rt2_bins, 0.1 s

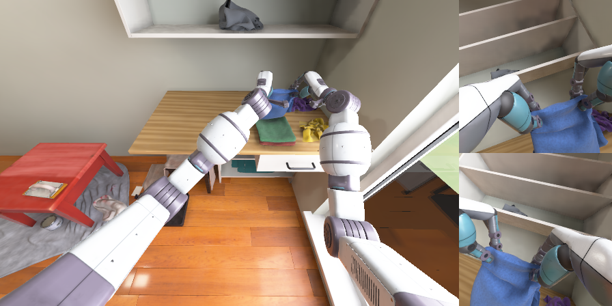R 959 -305 1030, 70 36 -62, 66 1 75, 2, tips 21 41 154, 28 64 155, 6 63 155. L 957 -182 1031, 71 -31 -63, -67 -2 -75, 3, tips 21 -40 154, 31 -63 155, 7 -65 155. Base. Head 0 46. Camera 229 0 1351, 69 0 -72, 0 -100 0

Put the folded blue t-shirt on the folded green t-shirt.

0 120 128 124 128 124 128 255 128 128 128 128 128 128 128 128 128 120 128 124 128 126 128 255 128 128 128 128 128 128 128 128 128 128 128 128 128 128
